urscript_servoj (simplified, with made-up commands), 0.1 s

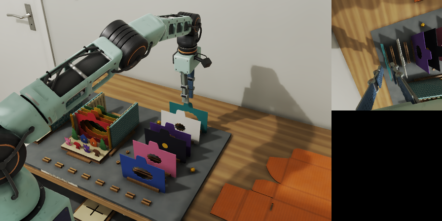R joints 15 72 27 36 -27 72 92, 741 -89 971, 7 0 -100, -100 1 -7, 26. Torso joints 446. Base. Camera -228 -503 1620, 73 38 -56, 46 -89 0
servoj([0.2654, 1.2500, 0.4695, 0.6294, -0.4644, 1.2523, 1.5978])
rq_move(207)
set_torso([0.446])
set_base([0.000, 0.000, 0.0000])

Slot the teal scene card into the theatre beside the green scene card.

servoj([0.2667, 1.2440, 0.4666, 0.6467, -0.4670, 1.2385, 1.6045])
set_base([0.000, 0.000, -0.0001])
